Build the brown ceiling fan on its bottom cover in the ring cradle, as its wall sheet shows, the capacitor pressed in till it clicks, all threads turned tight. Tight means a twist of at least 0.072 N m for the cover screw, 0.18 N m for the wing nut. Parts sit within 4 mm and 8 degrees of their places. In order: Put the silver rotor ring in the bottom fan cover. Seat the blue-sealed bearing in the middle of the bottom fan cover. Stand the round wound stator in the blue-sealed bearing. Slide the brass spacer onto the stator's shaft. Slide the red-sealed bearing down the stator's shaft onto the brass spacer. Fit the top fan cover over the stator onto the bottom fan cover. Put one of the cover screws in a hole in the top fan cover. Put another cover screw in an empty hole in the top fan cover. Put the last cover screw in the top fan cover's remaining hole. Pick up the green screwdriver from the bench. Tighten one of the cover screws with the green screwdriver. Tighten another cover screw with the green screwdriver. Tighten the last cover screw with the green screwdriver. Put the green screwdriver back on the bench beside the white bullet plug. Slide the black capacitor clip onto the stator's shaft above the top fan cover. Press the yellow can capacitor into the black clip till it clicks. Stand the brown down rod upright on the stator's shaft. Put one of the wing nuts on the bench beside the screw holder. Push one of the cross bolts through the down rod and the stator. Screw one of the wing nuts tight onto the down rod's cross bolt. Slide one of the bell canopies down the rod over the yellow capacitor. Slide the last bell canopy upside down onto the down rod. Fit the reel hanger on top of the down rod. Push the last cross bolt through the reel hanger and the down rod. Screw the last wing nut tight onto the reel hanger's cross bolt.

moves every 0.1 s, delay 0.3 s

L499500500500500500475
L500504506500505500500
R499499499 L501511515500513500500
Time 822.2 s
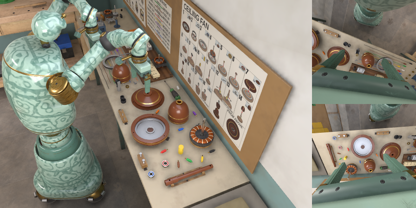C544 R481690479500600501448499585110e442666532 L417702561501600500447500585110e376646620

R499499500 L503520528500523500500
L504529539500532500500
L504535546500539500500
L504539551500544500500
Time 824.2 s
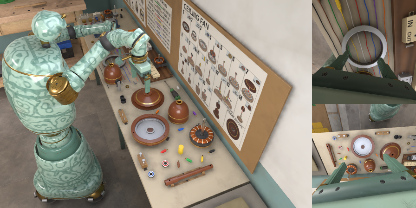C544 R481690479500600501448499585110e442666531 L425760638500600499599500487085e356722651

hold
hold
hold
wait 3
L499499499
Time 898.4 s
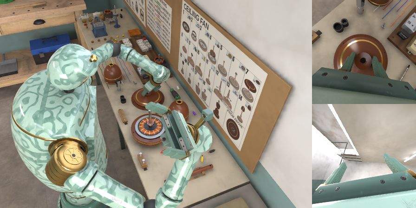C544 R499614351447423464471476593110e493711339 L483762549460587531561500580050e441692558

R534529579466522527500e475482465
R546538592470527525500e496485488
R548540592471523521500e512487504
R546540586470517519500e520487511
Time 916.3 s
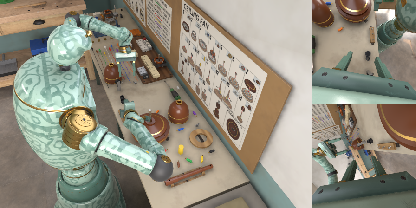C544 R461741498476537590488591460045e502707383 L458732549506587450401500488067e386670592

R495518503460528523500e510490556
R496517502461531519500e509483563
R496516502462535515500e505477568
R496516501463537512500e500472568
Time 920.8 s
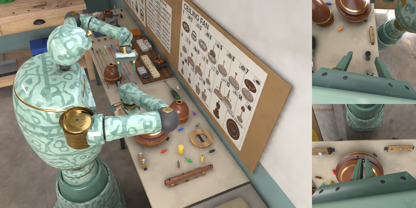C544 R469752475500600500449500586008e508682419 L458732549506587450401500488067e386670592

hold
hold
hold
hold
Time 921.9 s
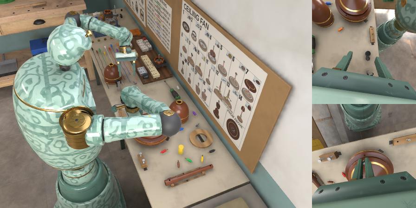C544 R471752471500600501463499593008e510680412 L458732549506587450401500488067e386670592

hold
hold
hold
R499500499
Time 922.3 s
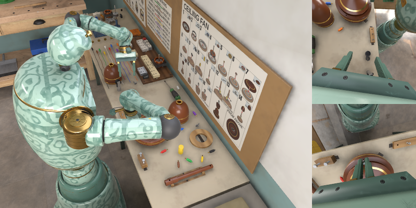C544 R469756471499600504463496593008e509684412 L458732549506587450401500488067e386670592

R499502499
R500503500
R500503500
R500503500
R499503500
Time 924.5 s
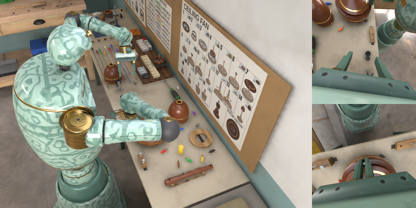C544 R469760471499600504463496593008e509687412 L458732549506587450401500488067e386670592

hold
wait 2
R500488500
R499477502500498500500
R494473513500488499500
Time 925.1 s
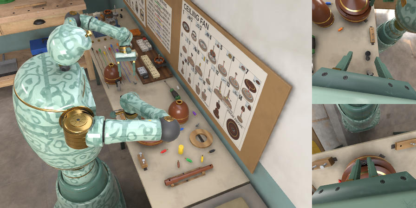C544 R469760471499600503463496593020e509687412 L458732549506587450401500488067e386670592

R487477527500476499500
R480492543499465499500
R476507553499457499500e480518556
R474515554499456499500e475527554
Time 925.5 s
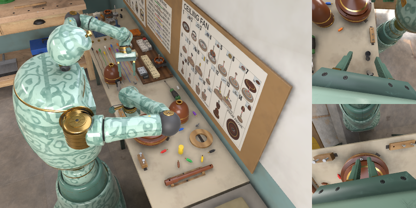C544 R468752474499600504452496588020e509681414 L458732549506587450401500488067e386670592

R477515548500460499500
R482512537501469499500
R487508528501477499500
R491506520501484499500
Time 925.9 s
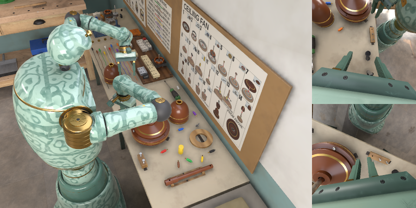C544 R458754495499600500412499547020e502686436 L458732549505587450401500488067e386669592

R493505514500488499500
R497502508
R499500503501498500500
R500500500
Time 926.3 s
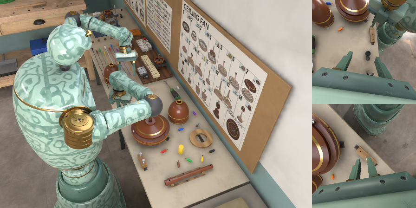C544 R453758506500600500401500517020e494691447 L458732549506587450401500488067e386670592

hold
hold
hold
hold
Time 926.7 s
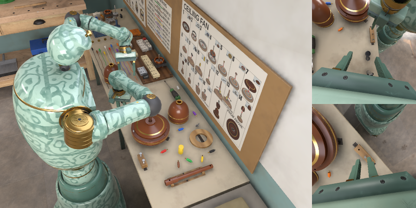C544 R453758508500600501401500513020e492692449 L458732549506587450401500488067e386670592

R499510500499500500503
R498520502
R497522502
R498519501500501500500
R499514500
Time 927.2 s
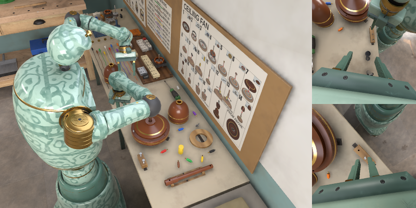C544 R453761508500600500401500513023e492693449 L458732549506587450401500488067e386670592

R500510500
R500505500
hold
hold
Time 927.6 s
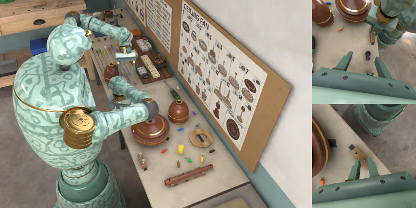C544 R452768508500600499401500514023e490699449 L458732549506587450401500488067e386670592

hold
R500500500
R500500500500500500477
hold
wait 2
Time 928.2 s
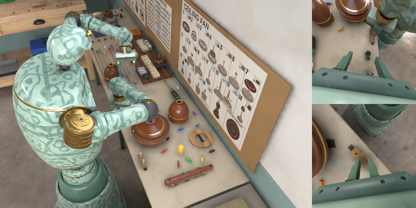C544 R452769508500600500401500514023e489700449 L458732549506587450401500488067e386670592

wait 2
R500488499
R500475499e506487500
R500461497500499500500
R498453493500497500500
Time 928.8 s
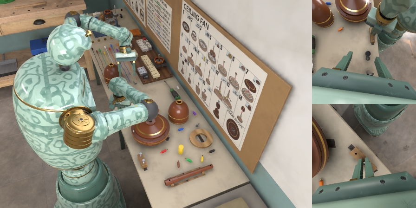C544 R452769508500600499401500514008e489700449 L458732549506587450401500488067e386670592

R495456478499491500500
R495466461499484500500
R506481448499476500500e524491464
R521493444499471501500e527503450
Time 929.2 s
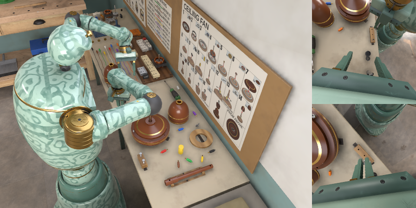C544 R452752506500600501401500511008e493690449 L458732549506587450401500488067e386670592

R537500448499469501500e526511439
R548501455499470500500e521512435
R555500462499472500500e514511436
R558500468499475500500e508510440
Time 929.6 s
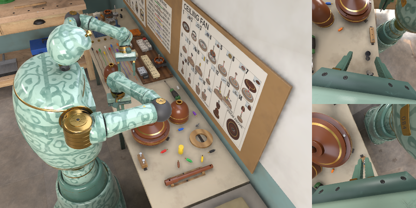C544 R456746486500600501403500476008e502685435 L458732549506587450401500488067e386670592

R561501476499477499500e503509449
R563501482499480499500e500508460
R560502488499483499500
R554502493500487500500
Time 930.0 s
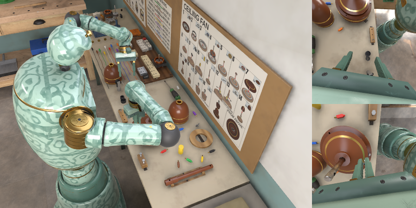C544 R479745471499600500419500441008e509690408 L458732549506587450401500488067e386670592

R543505496500490499500
R531508497500493499500
R518511498500496499500
R509511499
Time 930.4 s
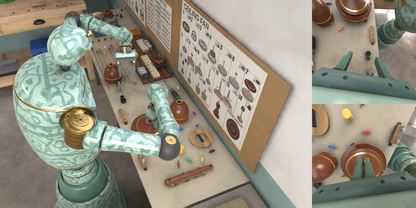C544 R502746467499600500434499425008e508693396 L458732549506587450401500488067e386670592

R504507500
R501503500
hold
hold
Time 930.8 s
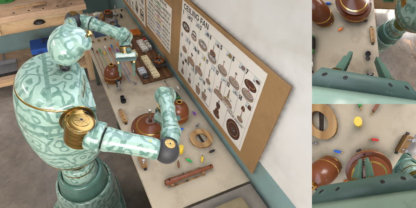C544 R509750466500600500438499421008e508696395 L458732549506587450401500488067e386670592

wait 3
R502505496500499500500
R503511493500499501500
R502513494
R501511498
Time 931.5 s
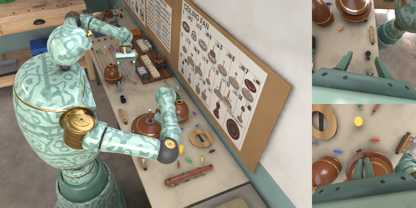C544 R510751466500600500438500421008e507697395 L458732549506587450401500488067e386670592

R500506500
hold
hold
hold
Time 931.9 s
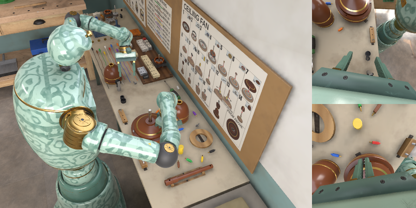C544 R511756464499600499439499421008e506700393 L458732549506587450401500488067e386670592

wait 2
R500501500
R500502500
R499503500
R499503500
R500503499
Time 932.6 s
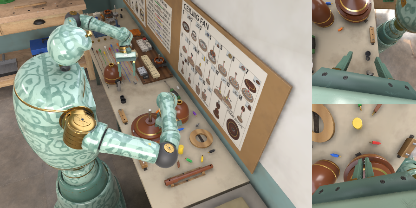C544 R511756464499600499439499421008e506700393 L458732549506587450401500488067e386670592

R500503500
R500503500
R499503500
R499503499
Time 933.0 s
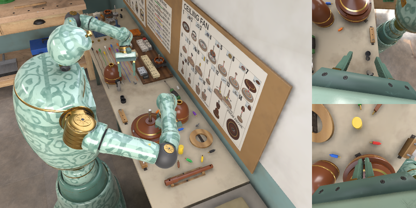C544 R511758464499600499439499421008e506701393 L458732549506587450401500488067e386670592

R499503499
R500503500
R500502500
hold
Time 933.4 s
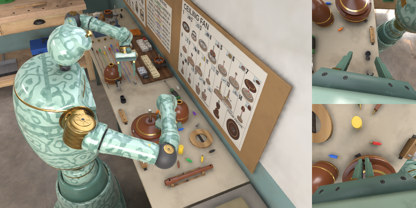C544 R511759464499600499439499421008e506702393 L458732549506587450401500488067e386670592

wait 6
R500500500500500500512
hold
hold
hold
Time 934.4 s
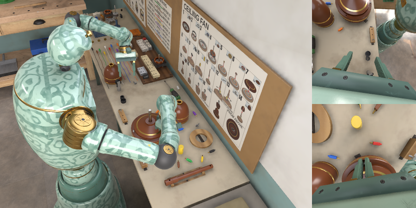C544 R511760464499600499439499421008e505703393 L458732549506587450401500488067e386670592

R499499500
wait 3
R500488500500500500525 L496497509
R500475502 L492494519
R499467514500498499500 L489492528
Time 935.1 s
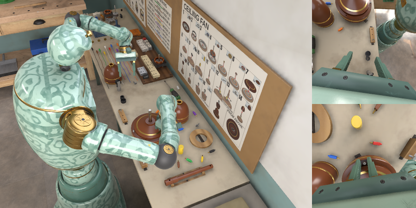C544 R511760464499600499439499421020e505703393 L458732549506587450401500488067e386670592

R497468530500496499500 L488492531
R494479548500493500500 L489493529
R489492560500491500500 L491494523
R479499563500490500500 L493495517
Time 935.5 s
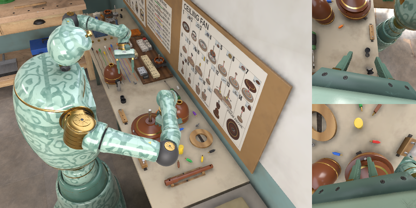C544 R511752466500600500440500420020e507697395 L455730556506587450401500488067e381671592

R469500560500489500500 L495496513
R459500555501487499500 L497497507
R452500549501487499500e478505550
R446501543501487499500
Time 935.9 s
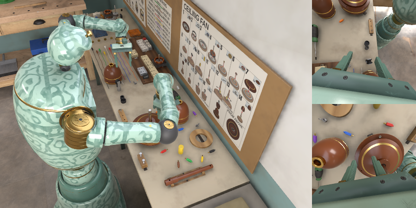C544 R506746489499600499449499414045e507694418 L451728566506586450401500488067e376673591

R442501536501488500500
R438500525501488500500
R435501515501489500500
R438505505501490500500
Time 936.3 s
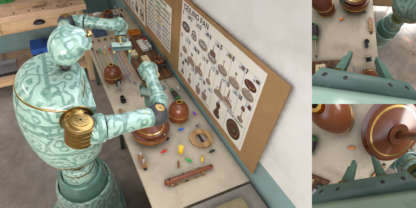C544 R487747510500600499466499406045e498695440 L450727568505587450401500488067e376673591

R446511500501492500500
R463518498501495500500
R479522498
R491520499500499501500e493518499
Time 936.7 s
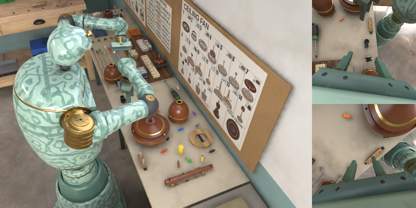C544 R462748518500600499481499402045e489695452 L450727568505587450401500488067e376673591

R497515499
R499508500
R500503500
hold
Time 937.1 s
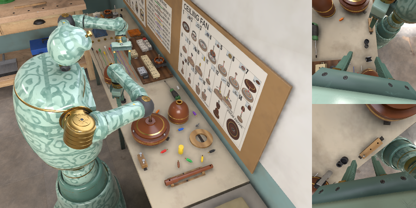C544 R451756517500600500486500401045e484701454 L451727568505587450401500488067e376673591

hold
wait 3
R500510500500500500477
R501520500
R500523500
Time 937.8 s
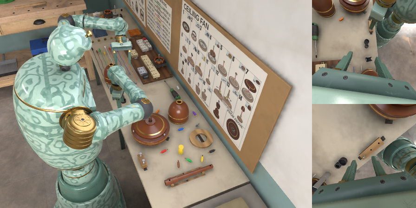C544 R451758517500600500486500401045e484703454 L450727568506587450401500488067e376673591

R501519500
R500514500501500500500
R500510499
R499506499
